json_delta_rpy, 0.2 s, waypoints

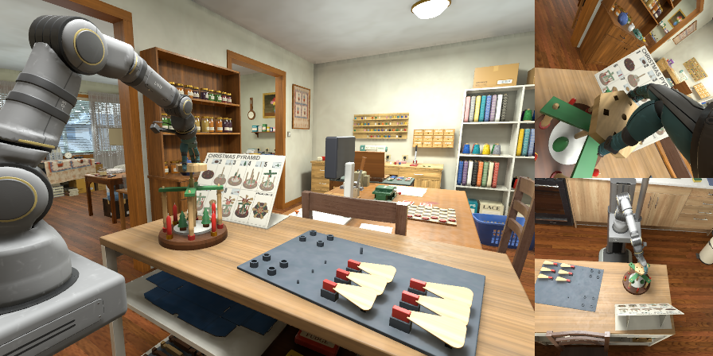R 547 136 1087, 2 1 -100, 88 47 2, 81, tips 13 -9 103, 18 92 102, 4 91 105. Base. Camera -78 -561 1190, 84 53 -16, 53 -85 0

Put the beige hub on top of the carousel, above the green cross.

{"arm": {"position": {"x": -0.9, "y": 0.1, "z": -6.9}, "grip": 0.90, "thumb": {"thumb_x": -1.9, "thumb_y": 23.1, "thumb_z": 2.0}, "index": {"index_x": -0.5, "index_y": -19.4, "index_z": 3.9}, "middle": {"middle_x": 0.2, "middle_y": -22.9, "middle_z": 0.9}}, "base": {"forward": -0.1, "left": 0.0, "turn_left": 0.0}}
